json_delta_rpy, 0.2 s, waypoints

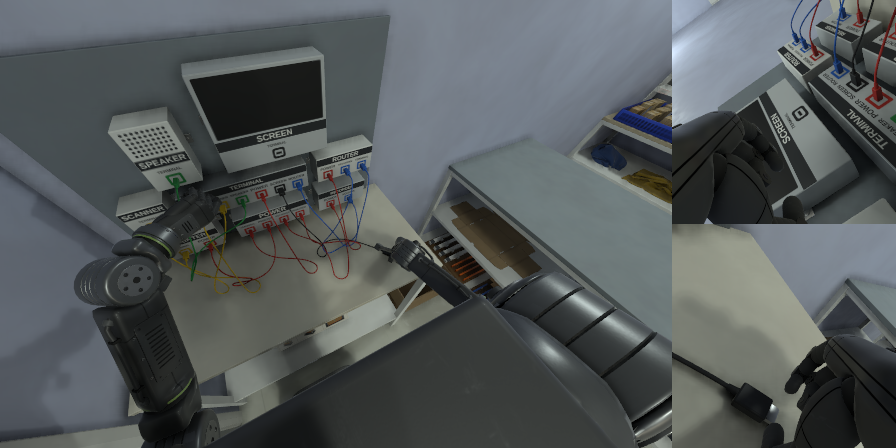R 409 -392 872, 14 10 -99, 59 -80 0, 17, tips 14 18 91, 14 60 92, 6 37 62, -8 34 56, -18 33 50. L 539 97 1239, 98 5 -18, -5 100 0, 14, tips 14 -21 90, 14 -58 91, 5 -37 62, -8 -34 55, -18 -33 50. Base. Head -25 52. Camera 120 -33 1576, 56 -26 -79, -42 -91 0

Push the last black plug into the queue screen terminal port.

{"right": {"position": {"x": 12.9, "y": 7.3, "z": -4.4}, "rotation": {"roll": 0.0, "pitch": 0.0, "yaw": 0.1}, "grip": 0.21, "thumb": {"thumb_x": -0.1, "thumb_y": 0.0, "thumb_z": -0.2}, "middle": {"middle_x": 0.0, "middle_y": -0.2, "middle_z": -0.5}, "ring": {"ring_x": 0.0, "ring_y": 0.0, "ring_z": 0.1}, "little": {"little_x": 0.1, "little_y": 0.0, "little_z": 0.1}}, "left": {"position": {"x": 0.1, "y": 0.1, "z": 0.0}, "grip": 0.18, "thumb": {"thumb_x": -0.4, "thumb_y": -0.4, "thumb_z": -0.4}, "index": {"index_x": 0.0, "index_y": 0.2, "index_z": -0.1}, "middle": {"middle_x": 0.0, "middle_y": 0.0, "middle_z": 0.1}, "ring": {"ring_x": 0.0, "ring_y": -0.8, "ring_z": -0.7}, "little": {"little_x": 0.2, "little_y": 0.0, "little_z": 0.1}}}
